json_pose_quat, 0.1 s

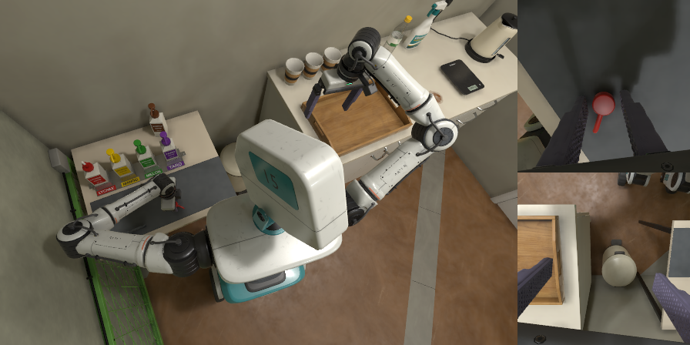R 360 -289 521, 0 0 -100, 0 100 0, 128. L 333 281 27, 0 0 -100, 98 -21 0, 42. Base. Camera -61 159 1231, 34 -22 -91, -29 -95 12
{"right": {"position": [0.360, -0.289, 0.521], "rotation": [0.000, 0.000, 1.000, 0.000], "gripper": 0.128}, "left": {"position": [0.333, 0.281, 0.027], "rotation": [0.000, -0.779, -0.627, -0.002], "gripper": 0.042}, "base": [0.000, 0.000, 0.000]}

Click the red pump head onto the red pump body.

{"left": {"position": [0.333, 0.282, 0.027], "gripper": 0.014}}
